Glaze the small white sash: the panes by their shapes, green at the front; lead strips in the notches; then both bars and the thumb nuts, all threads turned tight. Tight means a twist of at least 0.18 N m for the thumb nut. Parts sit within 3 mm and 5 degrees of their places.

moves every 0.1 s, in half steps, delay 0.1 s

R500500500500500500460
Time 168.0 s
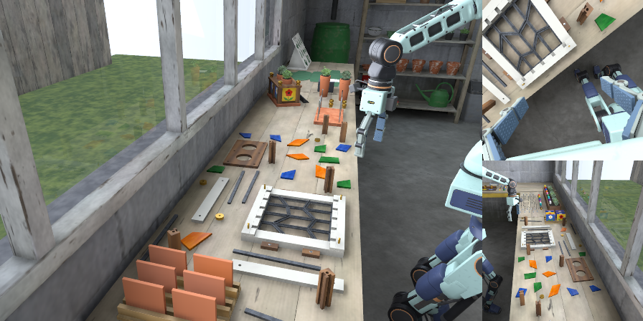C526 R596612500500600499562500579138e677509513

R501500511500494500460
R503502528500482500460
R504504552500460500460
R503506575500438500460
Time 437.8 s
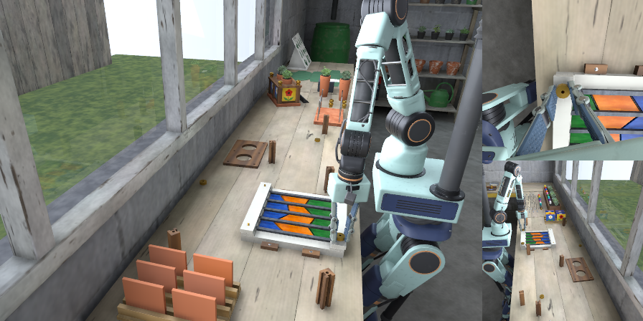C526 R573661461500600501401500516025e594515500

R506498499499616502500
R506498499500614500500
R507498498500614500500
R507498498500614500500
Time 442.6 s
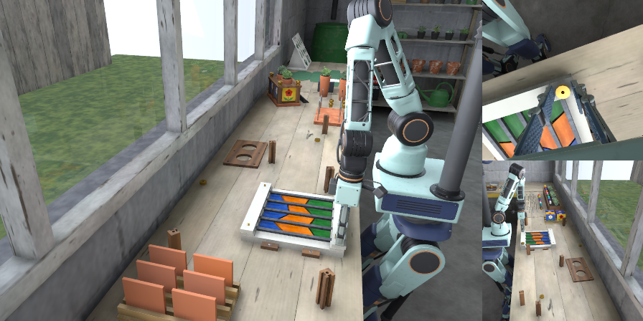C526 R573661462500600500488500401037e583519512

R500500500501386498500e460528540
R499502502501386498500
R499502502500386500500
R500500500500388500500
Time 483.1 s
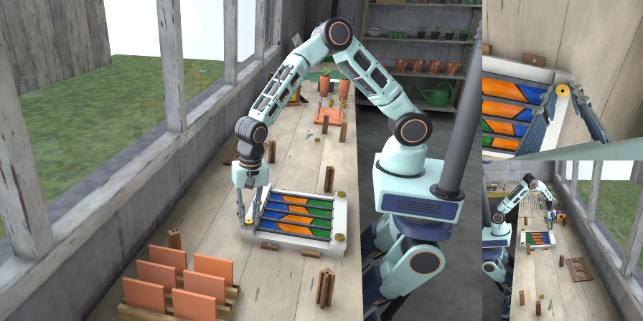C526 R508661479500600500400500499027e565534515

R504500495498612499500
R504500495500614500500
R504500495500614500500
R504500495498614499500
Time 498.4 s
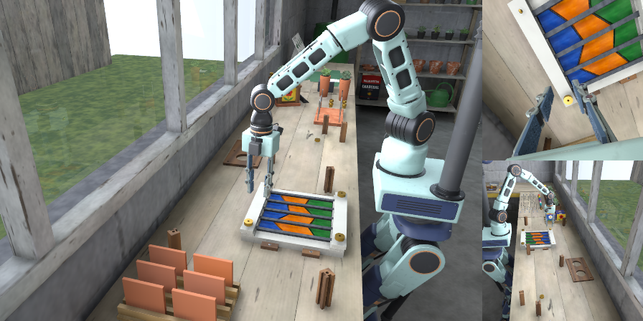C526 R518642500499600500592501461041e588518495

R553502616501464498500
R551500614501460498500
R553500616501458498500
R551500614500456500500
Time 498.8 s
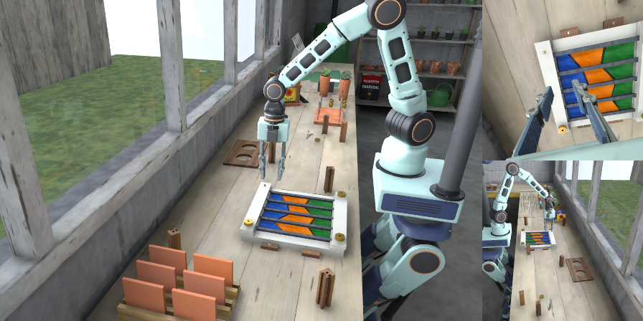C526 R529642525500600500599500489041e593514507

R551500614500454500500
R551500614503450500500
R553502616503450500500
R550500616503448500500
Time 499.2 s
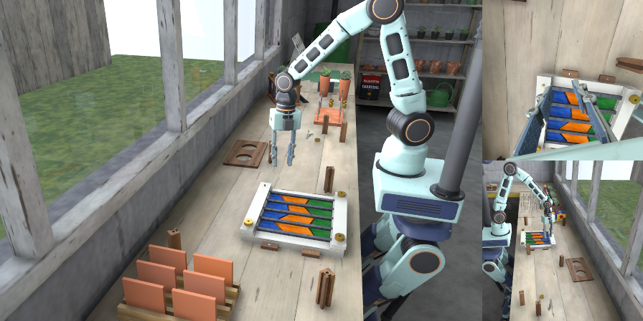C526 R541643550499600499597501525041e597512517

R550500613501448498500
R551500614501448498500
R551500614503448500500
R553500616503446500500
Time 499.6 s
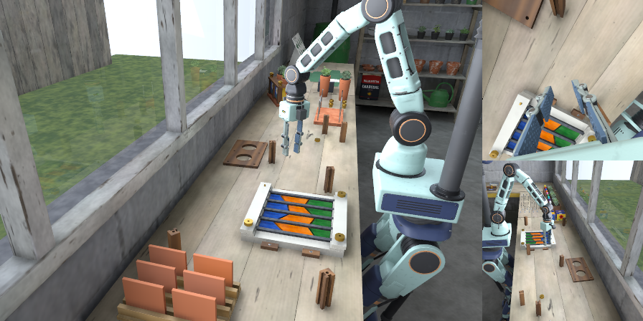C526 R552642575500600499580501560041e597513527

R551500614503448500500
R551500614503448500500
R551500614501448498500
R551500614501450498500
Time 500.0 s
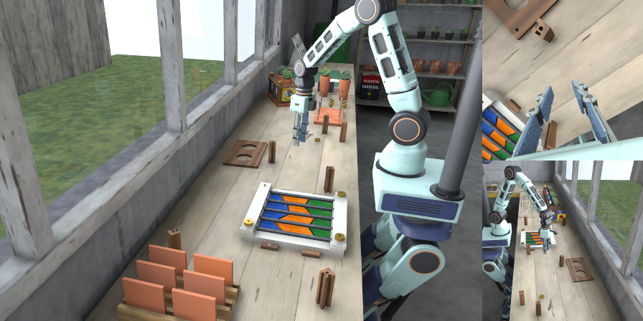C526 R563642599500600499551501586041e597517540

R550500613503452500500
R551498614503452500500
R551498614502454501500
R553500616502456501500
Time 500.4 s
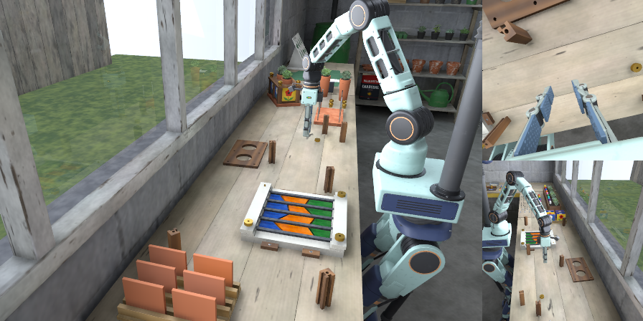C526 R574642624500600499518501598041e598523555

R553500616503460500500
R551502614503462500500
R551504614503464500500
R549518610502468501500
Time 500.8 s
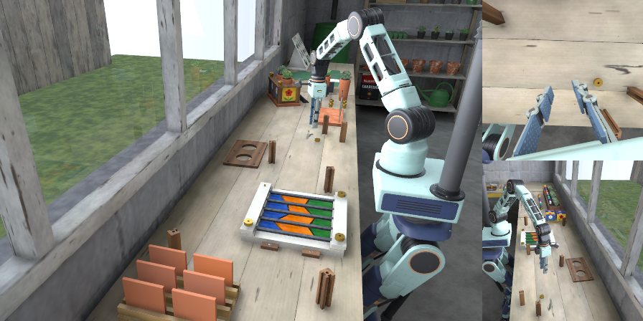C526 R585643649500600499489501599041e602534572

R547542603502474501500
R538566586503482500500
R524580559503488500500
R512574533
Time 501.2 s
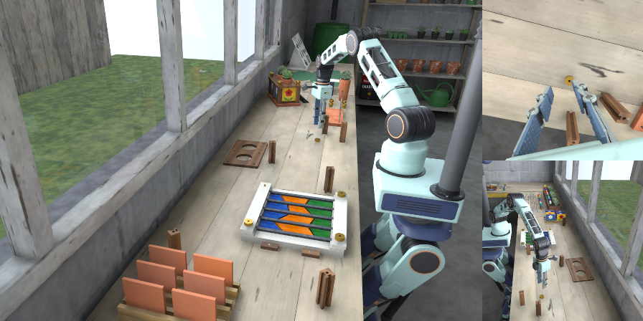C526 R594655667500600499474501597041e607551588

R504556514503498500500
R500532503
R498514499
R497502500502500501500
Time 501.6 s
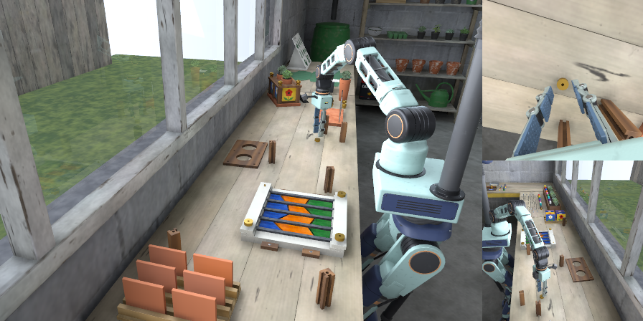C526 R595664669500600500473500596041e607555590

R498500499
hold
hold
R500506500
